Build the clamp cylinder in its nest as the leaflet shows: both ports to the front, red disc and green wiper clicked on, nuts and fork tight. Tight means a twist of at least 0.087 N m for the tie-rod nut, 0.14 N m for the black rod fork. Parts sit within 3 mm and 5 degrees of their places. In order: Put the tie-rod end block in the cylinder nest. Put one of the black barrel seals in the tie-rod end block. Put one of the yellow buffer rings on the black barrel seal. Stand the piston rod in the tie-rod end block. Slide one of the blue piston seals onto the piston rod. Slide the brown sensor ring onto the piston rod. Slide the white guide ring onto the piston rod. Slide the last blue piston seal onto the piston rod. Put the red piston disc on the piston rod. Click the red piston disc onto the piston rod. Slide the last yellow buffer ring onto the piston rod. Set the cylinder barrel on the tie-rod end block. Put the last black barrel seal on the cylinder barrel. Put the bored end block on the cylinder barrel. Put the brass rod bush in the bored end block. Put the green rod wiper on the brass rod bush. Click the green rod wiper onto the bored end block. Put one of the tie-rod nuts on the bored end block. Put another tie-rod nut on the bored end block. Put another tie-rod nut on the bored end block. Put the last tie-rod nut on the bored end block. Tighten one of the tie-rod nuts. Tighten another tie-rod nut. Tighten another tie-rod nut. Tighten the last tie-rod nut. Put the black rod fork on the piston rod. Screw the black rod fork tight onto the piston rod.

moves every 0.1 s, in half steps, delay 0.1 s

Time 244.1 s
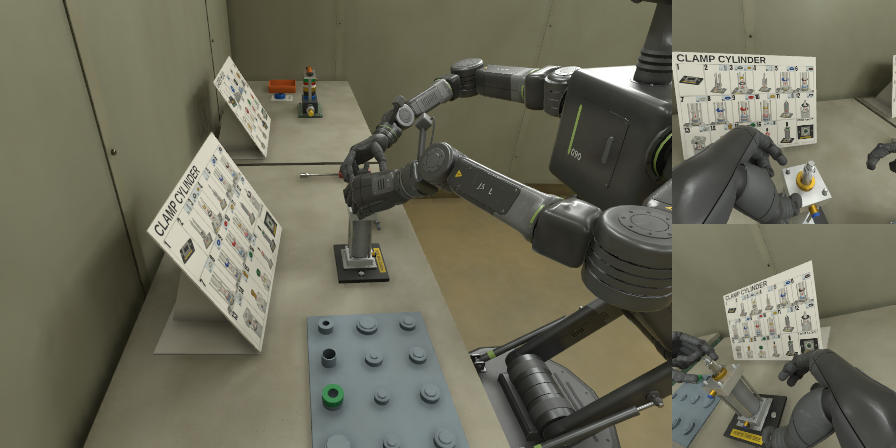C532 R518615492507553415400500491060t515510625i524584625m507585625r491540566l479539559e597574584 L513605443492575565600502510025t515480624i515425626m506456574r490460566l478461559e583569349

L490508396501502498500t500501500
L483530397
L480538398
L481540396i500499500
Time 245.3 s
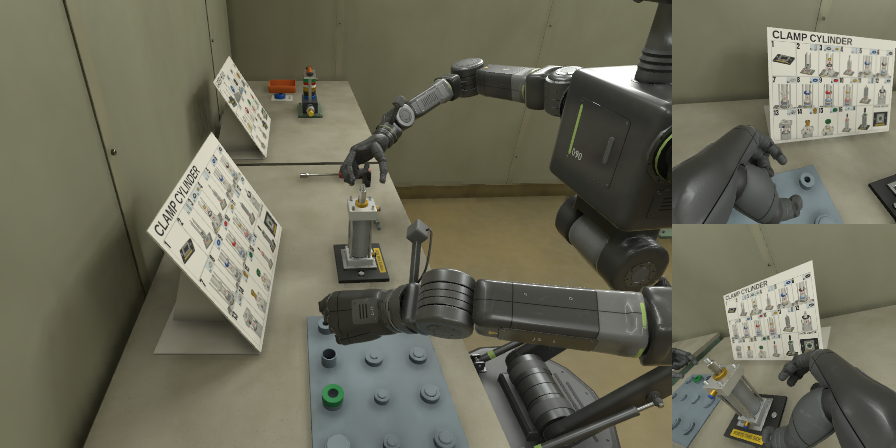C532 R518615491507553415400500491060t515510625i524584625m507585625r491540566l479539559e597574584 L502624381494574567600500509027t515482624i515424626m506456574r490460566l478461559e605577332

L480540400500502500500
L482546414
L489560439
L495554465e482524521
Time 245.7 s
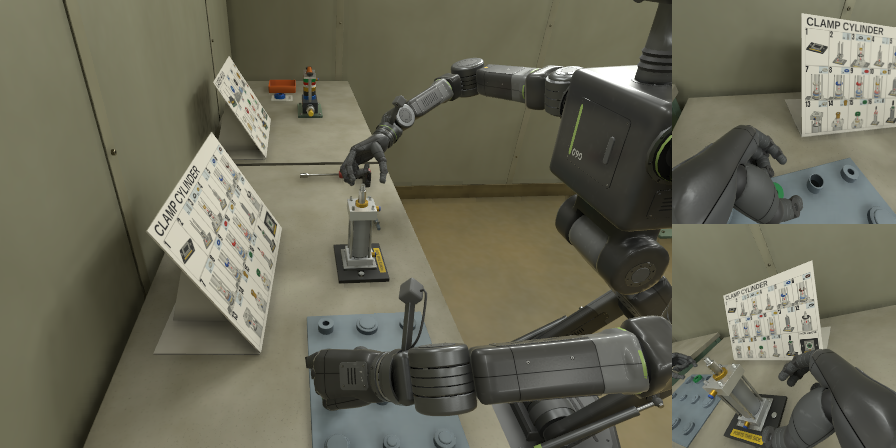C532 R518615491507553415400500491060t515510625i524584625m507585625r491540566l479539559e597574584 L498634362495574567600500508028t515483624i515424626m506456574r490460566l478461559e602585335

L500530485
hold
hold
hold
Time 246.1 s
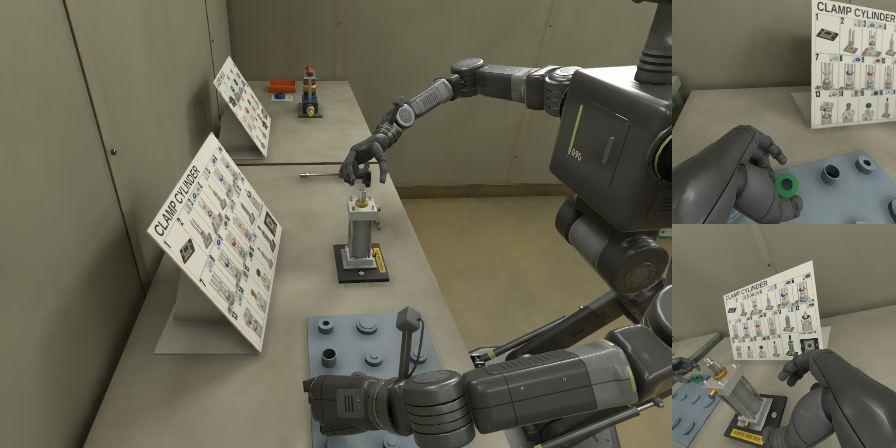C532 R518615491507553415400500491060t515510625i524584625m507585625r491540566l479539559e597574584 L498640359495574567600500508028t515483624i515424626m506456574r490460566l478461559e600588338

hold
hold
L499496502
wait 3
L502512501500498500500
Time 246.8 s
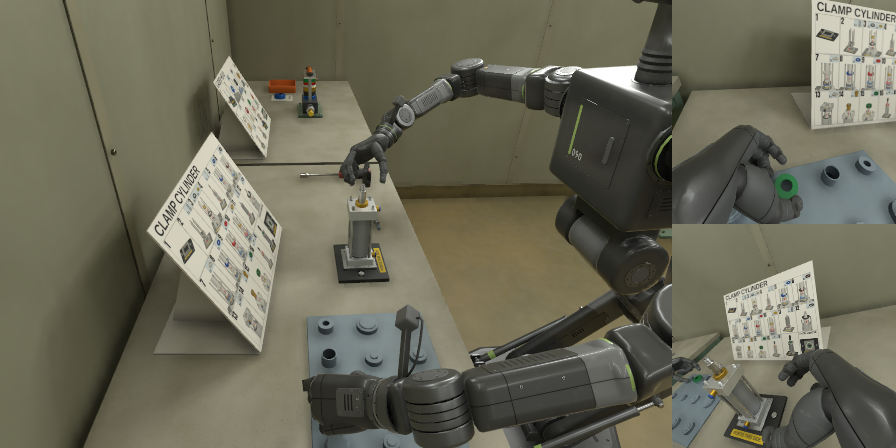C532 R518615491507553415400500491060t515510625i524584625m507585625r491540566l479539559e597574584 L498639359495574567600500508028t515483624i515424626m506456574r490460566l478461559e600588338

L502526501
L502530501
L502522501
L502512501
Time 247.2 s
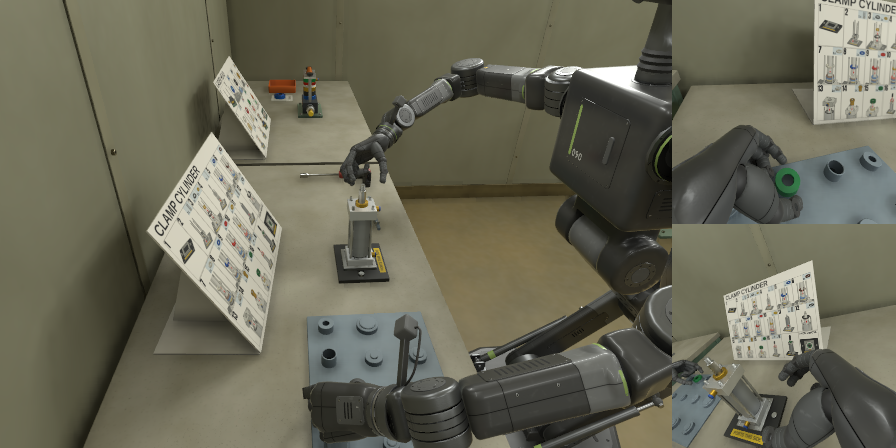C532 R518615491507553415400500491060t515510625i524584625m507585625r491540566l479539559e597574584 L498644359494574567600500509028t515483624i515424626m506456574r490460566l478461559e599590339

hold
hold
Lt500497500i500504500
Lt500495500i500506500
Lt500495500i500506500
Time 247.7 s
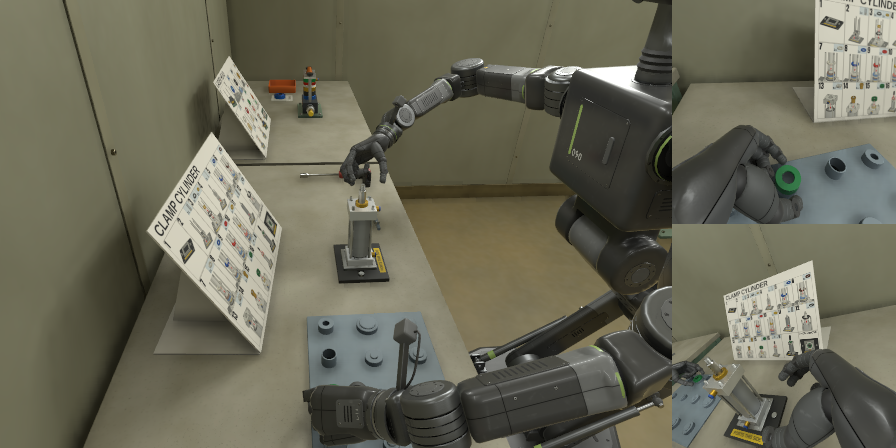C532 R518615491507553415400500491060t515510625i524584625m507585625r491540566l479539559e597574584 L498645359494574567600500509027t515482624i515424626m506456574r490460566l478461559e599591340

Lt500495500i500506500
Lt500496500i500507500
Lt500499500i500502500
Lt501496499i501505498
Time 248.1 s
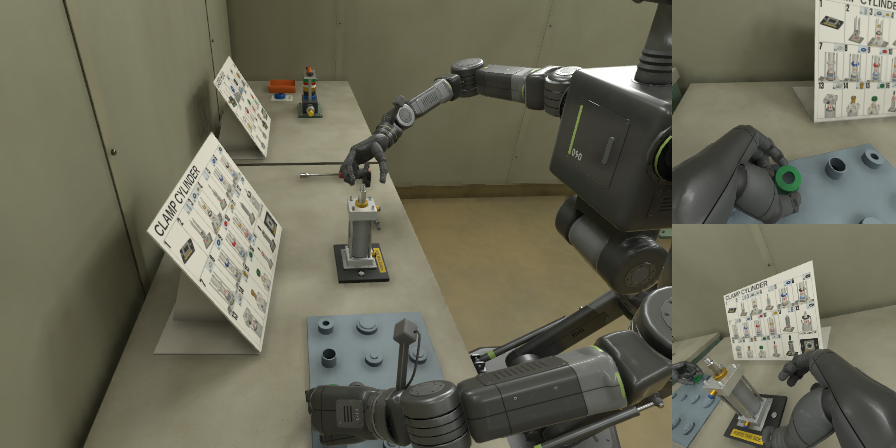C532 R518615491507553415400500491060t515510625i524584625m507585625r491540566l479539559e597574584 L498645359494574567600500509020t515478625i515430626m506456574r490460566l478461559e599591340

Lt501491498i501509497m500500498r500499498l501500498
L502496501t501488497i501512497m500500497r500500497
L502490501l501499497
L502480501m500500497r500500497
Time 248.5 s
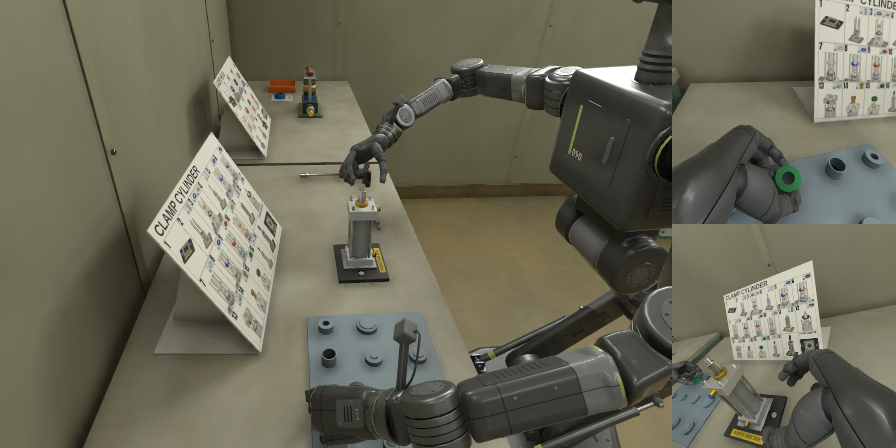C532 R518615491507553415400500491060t515510625i524584625m507585625r491540566l479539559e597574584 L498645359494574567600500509018t515477624i515432625m506456572r490459564l479461558e599591340

L502468501m500500497r500500497l501500498
L503460499m500500497l500500498
L503470499m500500497r500500497l500500498
hold
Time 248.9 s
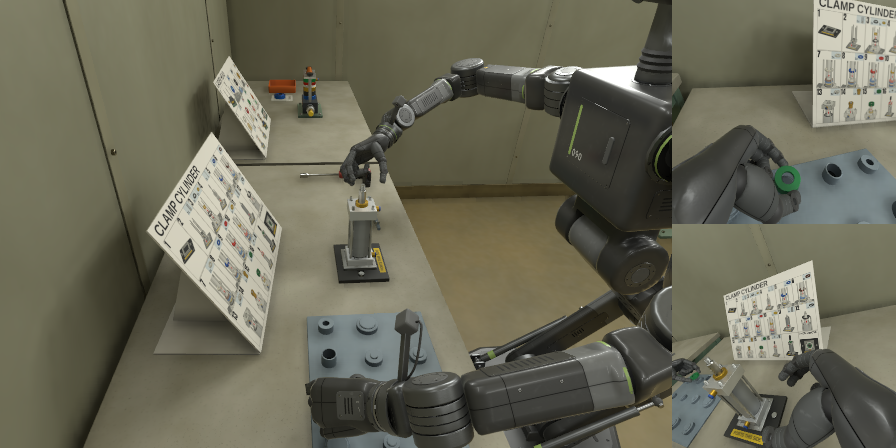C532 R518615491507553415400500491060t515510625i524584625m507585625r491540566l479539559e597574584 L498640359494574567600500509018t515476624i515432625m507456569r490460561l479460555e600589338

Lm500500497r500499497l500499498
hold
Lt500489498m500500497r500499498l500499498
L504486521
L511466557
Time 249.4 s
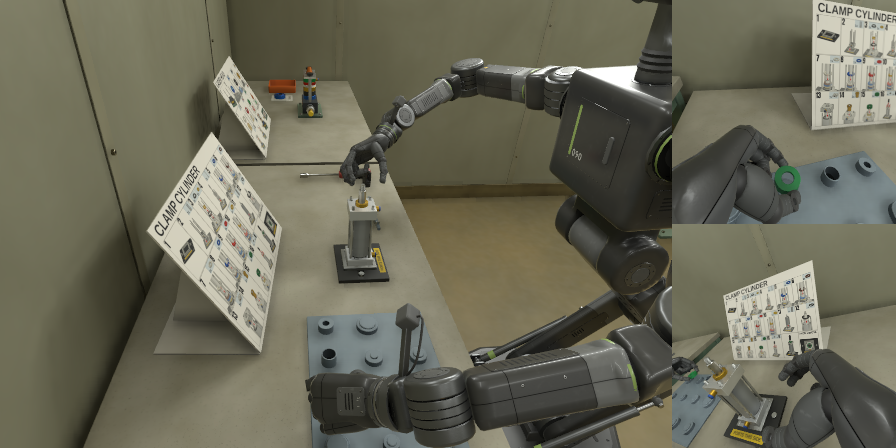C532 R518615491507553415400500491060t515510625i524584625m507585625r491540566l479539559e597574584 L498639359494574567600500509018t515476624i515432625m507456565r490459558l478459553e600588338

L516448585i502512497m500499499r499499499l500499499e517462475
L517442597e511454479
L516444594
L516446594r500499499
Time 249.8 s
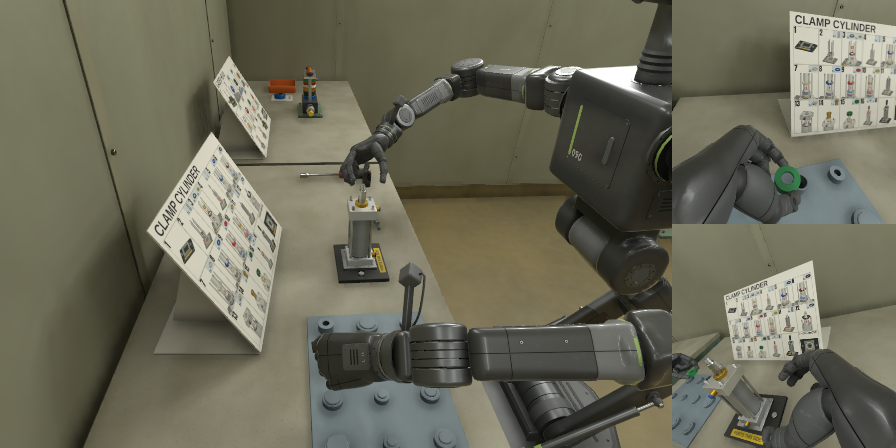C532 R518615491507553415400500491060t515510625i524584625m507585625r491540566l479539559e597574584 L500631373494574567600500509018t515477624i515432625m507455563r490458557l478458551e603582334

L516444594
L517444597
L516446594
L517444597e475456513
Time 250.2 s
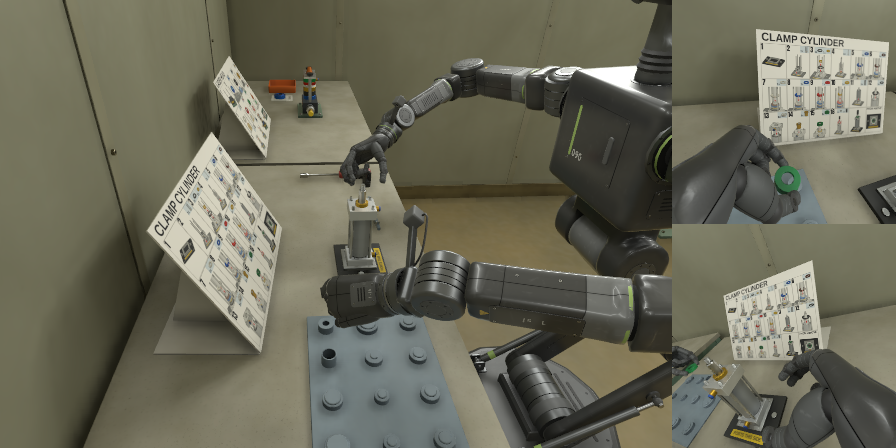C532 R518615491507553415400500491060t515510625i524584625m507585625r491540566l479539559e597574584 L503620392494575566600500509018t515477624i515432625m507455563r490457556l478458551e602574333

L516444594e473456517
L516444594
L517446597
L518448595
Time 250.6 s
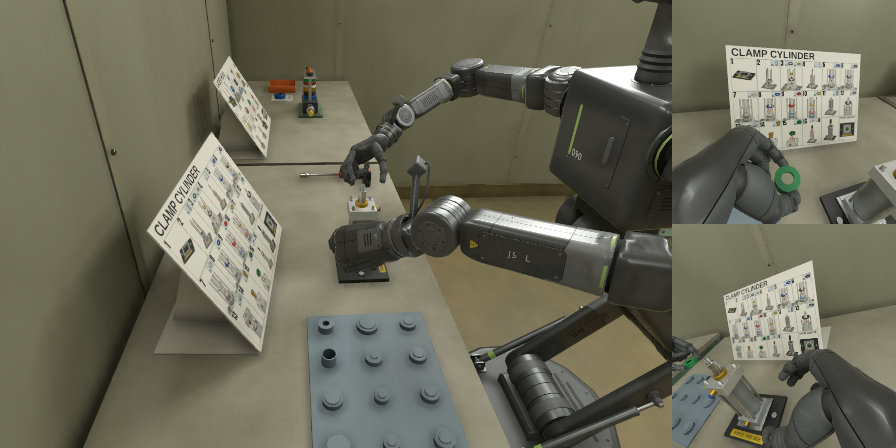C532 R518615491507553415400500491060t515510625i524584625m507585625r491540566l479539559e597574584 L505609412494574567600500509018t515477624i515432625m507455563r490457556l478458551e597566336

L517448597
L517450598e459476539
L517456598e456474547
L519462599e456474551
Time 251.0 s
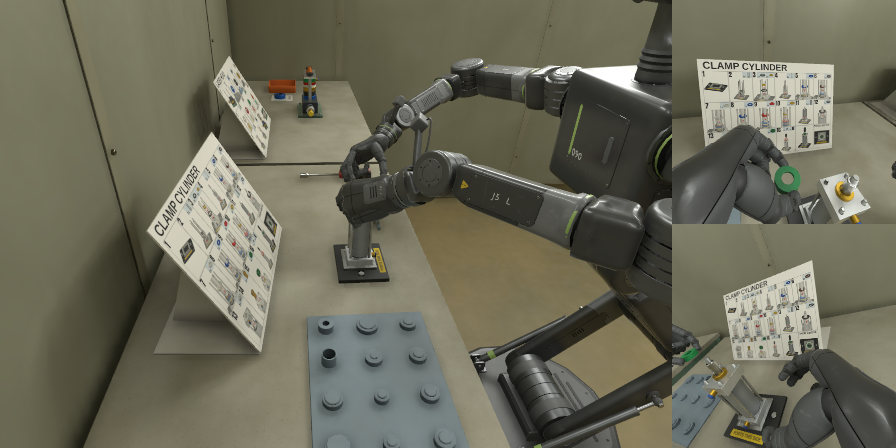C532 R518615491507553415400500491060t515510625i524584625m507585625r491540566l479539559e597574584 L508599432494574567600500509018t515477624i515432625m507455563r490457556l478458551e589561343

L517476592
L516496581
L510510552
L506506522
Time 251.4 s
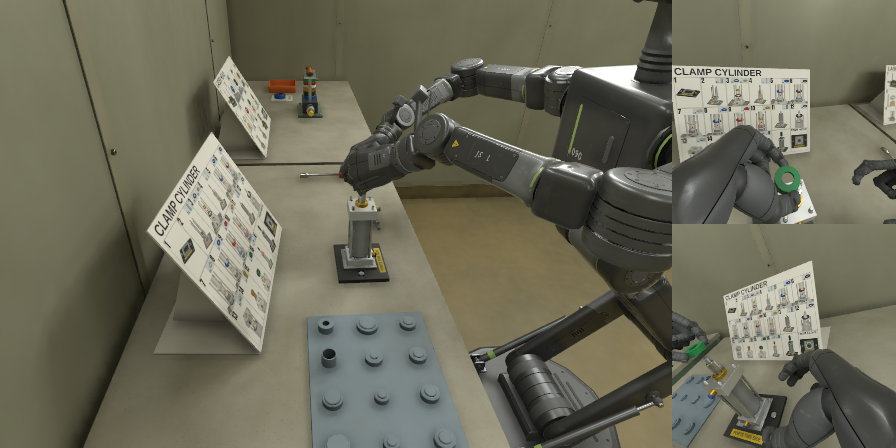C532 R518615492507553415400500491060t515510625i524584625m507585625r491540566l479539559e597574584 L511595451494574566600500509018t515477624i515432625m507455563r490457556l478458551e580558353

hold
hold
hold
hold
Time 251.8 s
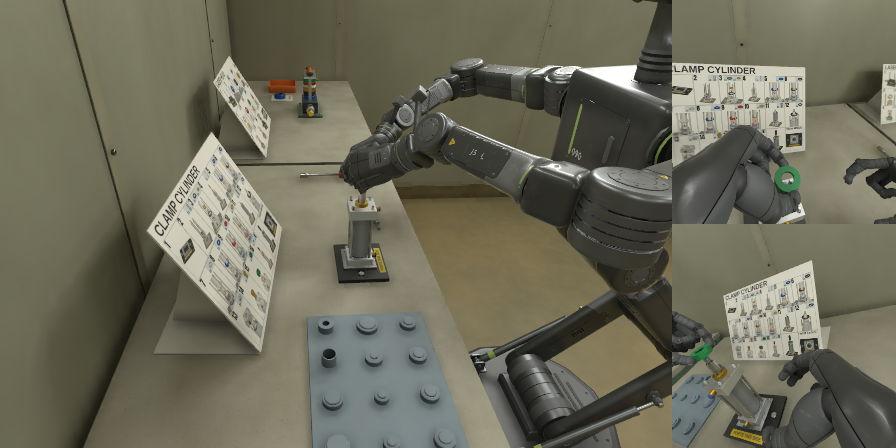C532 R518615492507553415400500491060t515510625i524584625m507585625r491540566l479539559e597574584 L512596454494574567600500509018t515477624i515432625m507455563r490457556l478458551e579559355

hold
L503500499
L503500497
hold
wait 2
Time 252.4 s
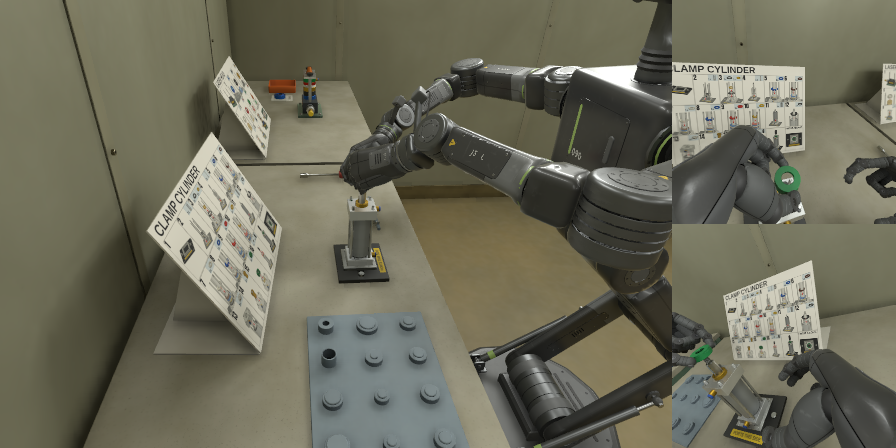C532 R518615492507553415400500491060t515510625i524584625m507585625r491540566l479539559e597574584 L512596454494574567600500509018t515477624i515432625m507455563r490457556l478458551e579559355

L503514497
L504528495
L504540495
L502540496
L503542499e496522505
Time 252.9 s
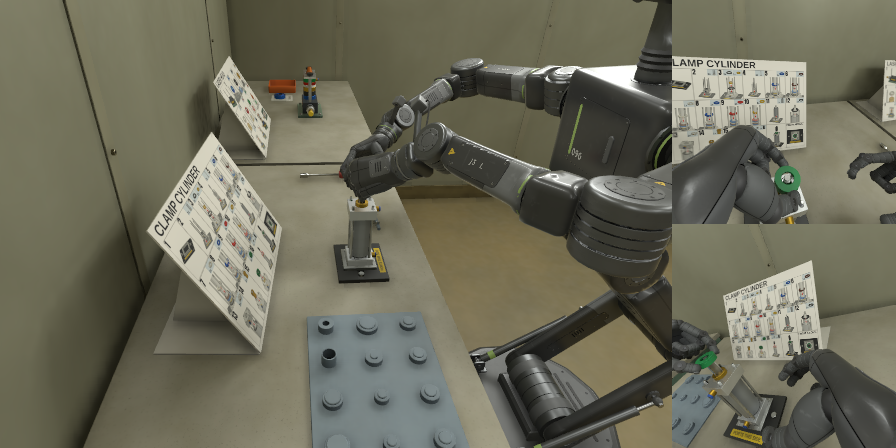C532 R518615492507553415400500491060t515510625i524584625m507585625r491540566l479539559e597574584 L512601453494574567600500509018t515477624i515432625m507455563r490457556l478458551e579562355

L503538499t500492498i501508498e499518502
L503524499t500497500i500503500
Lt500501500i500499500
Lt500501500i500499500
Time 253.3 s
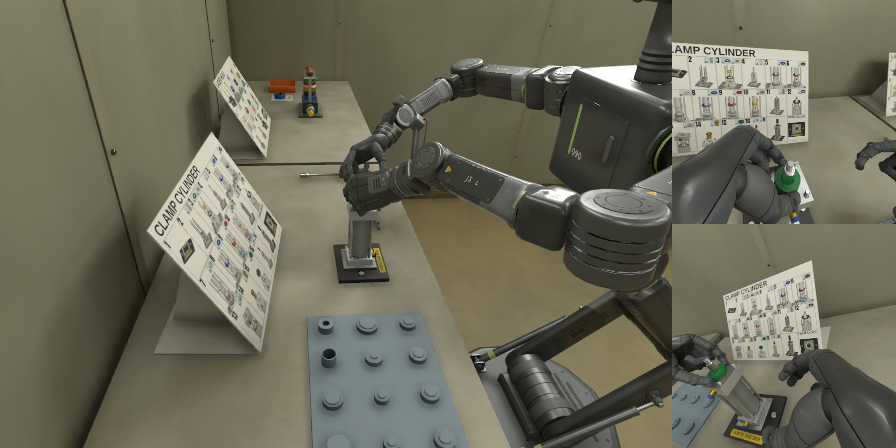C532 R518615492507553415400500491060t515510625i524584625m507585625r491540566l479539559e597574584 L512609453494574567600500509019t515477624i515432625m507455563r490457556l478458551e579566355

Lt500502500i500498500
Lt500502500i500498500
Lt500506500i500493500m500501502r500501501l500501501
Lt500507500m500501505r500503503l501503503
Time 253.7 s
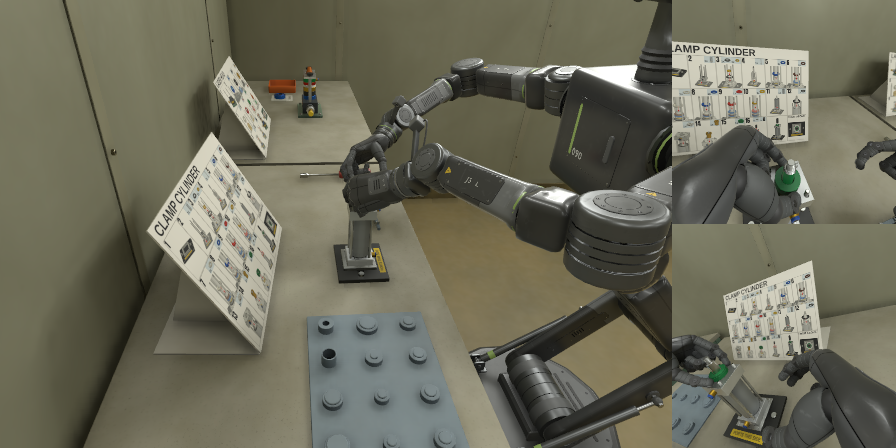C532 R518615492507553415400500491060t515510625i524584625m507585625r491540566l479539559e597574584 L512609453494574567600500509022t515479624i515429626m507455563r490457556l478458551e579567355

Lt500505500m500502507r500502506l500502503
Lt500501500m500501507l501502505
Lt500499500m500500506r500500503
Lr500500502l500500503
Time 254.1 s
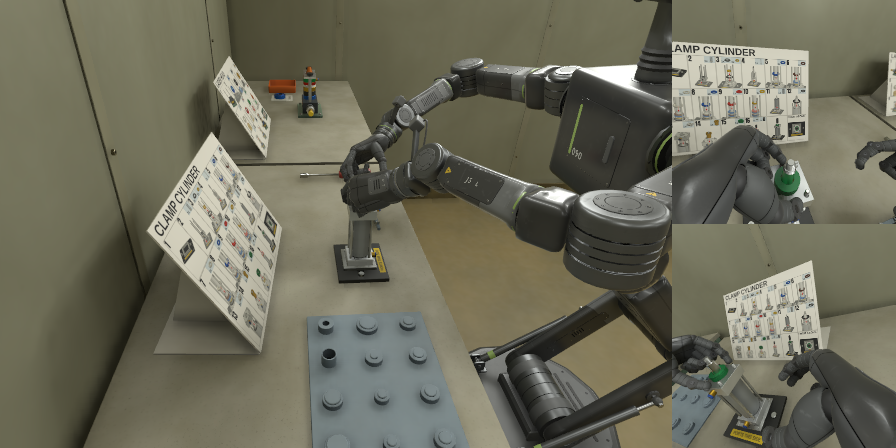C532 R518615492507553415400500491060t515510625i524584625m507585625r491540566l479539559e597574584 L512609453494574567600500509030t515485624i515423625m507457570r490460561l478460555e579567355

Lm500500503r500500502l500500502
Lr500500502
Lr500500502l501500502
Lr500500502
L503494497r500500502
L503486497499500497500
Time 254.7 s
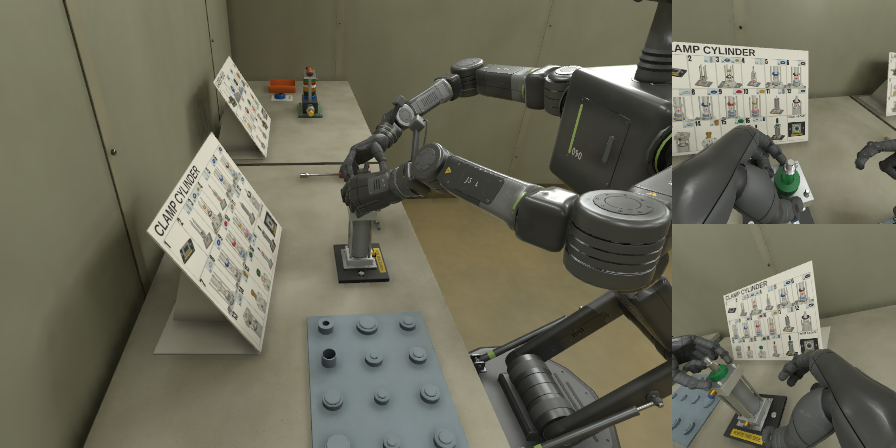C532 R518615492507553415400500491060t515510625i524584625m507585625r491540566l479539559e597574584 L512609453494574567600500509029t515484624i515423625m507457574r490460565l479461559e579567355

L503478497500502496500
L502476496501502494500
L502480494
L503488497501500498500
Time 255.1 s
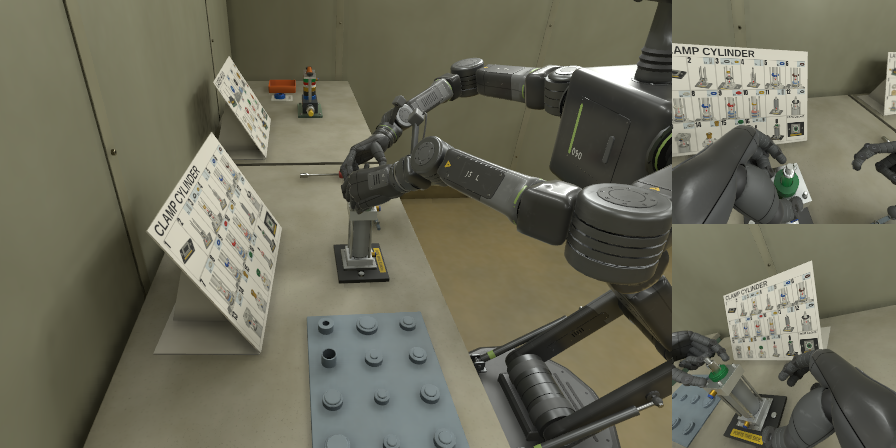C532 R518615492507553415400500491060t515510625i524584625m507585625r491540566l479539559e597574584 L512606453497575567600497508029t515484624i515423625m507457574r490460566l479461559e579564355

hold
hold
Lt500494500i500506500
Lt500489500i500512500
Lt500488500
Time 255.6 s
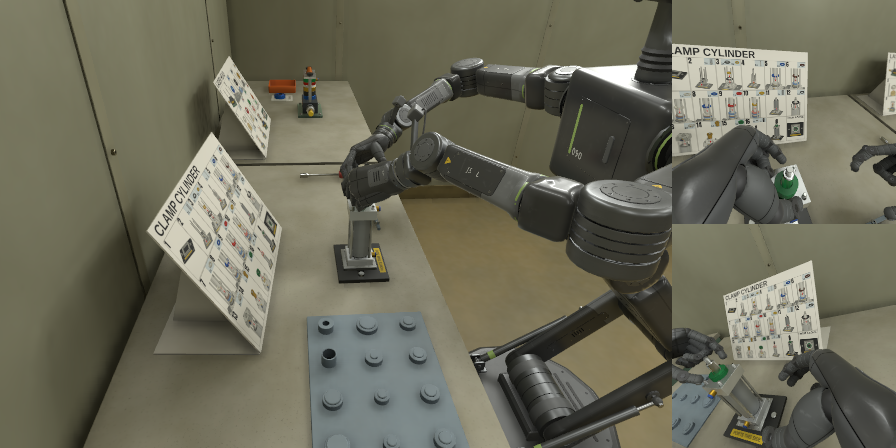C532 R518615492507553415400500491060t515510625i524584625m507585625r491540566l479539559e597574584 L513605453498574567600496508028t515483624i515424626m507457574r490460566l479461559e579563355

Lt501491499i501509498m500500499r500500499
Lt500501500i500503500m499500500r500500501
Lt500501500i500501500r500500501
Lt501489497i502512497m500500499r500500499l500500499
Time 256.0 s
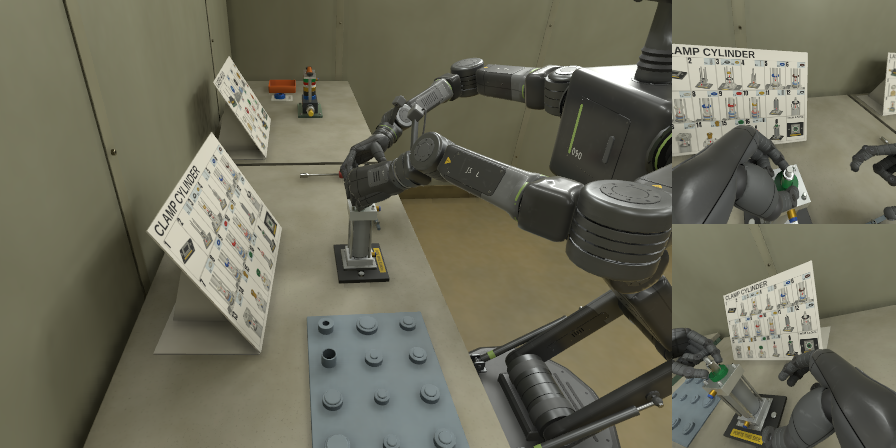C532 R518615492507553415400500491060t515510625i524584625m507585625r491540566l479539559e597574584 L513605453498574567600496508012t515473624i515435625m506457574r490460566l479461559e579563355

Lt500499500i500501500m500499500r500499500l500501500
L502502496t501496499i501505499r500500499
L502510496t500504501i499495501r500500501l500500501
L502516496t500502501
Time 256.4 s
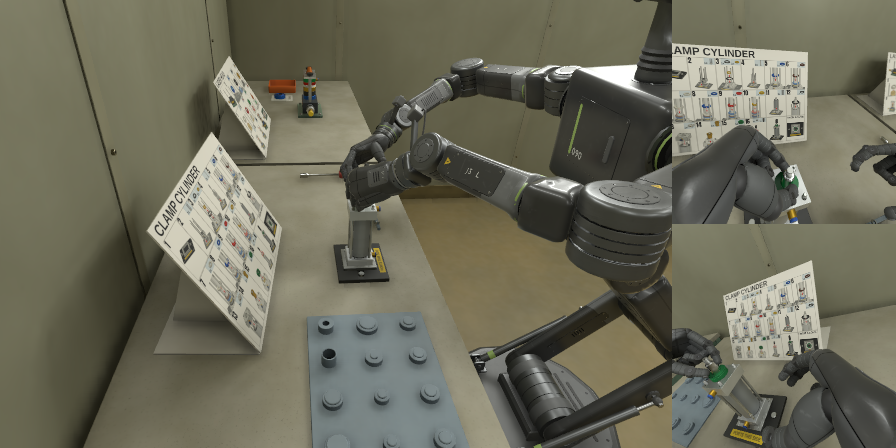C532 R518615492507553415400500491060t515510625i524584625m507585625r491540566l479539559e597574584 L512605453498574567600496508007t515469623i516439625m506456574r490460566l479461559e579563355

L503520499i499495501
L503524499i499496501
L503530497
L503532499i498494501
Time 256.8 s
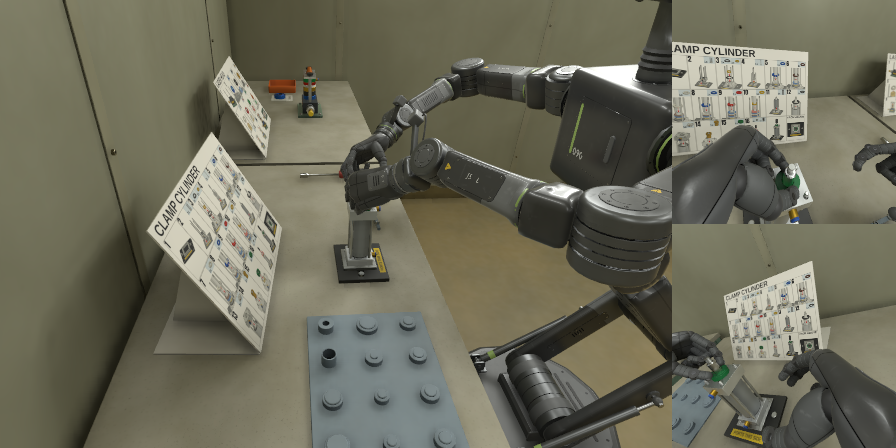C532 R518615492507553415400500491060t515510625i524584625m507585625r491540566l479539559e597574584 L512607453496574568600498508009t515471624i516438624m506456574r490460566l478461560e579565355

L504532500i497493502
L504524500t499499500i497492502
L504514500i496492502
L503506499t499504500i496487501e496488505
